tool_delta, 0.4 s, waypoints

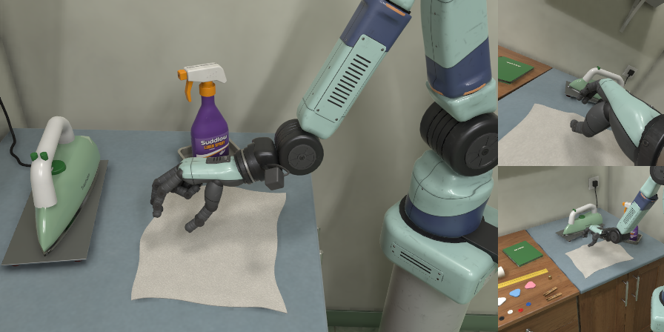R -124 558 647, -52 82 -24, -85 -50 14, 44, tips 15 17 124, 23 76 126, 6 76 125, -10 40 66, -21 39 60. Camera 635, 0 57 82, 100 0 0

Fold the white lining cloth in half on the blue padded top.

R544500535540493460501t500500500i500500500m500500500r500500500l500500500
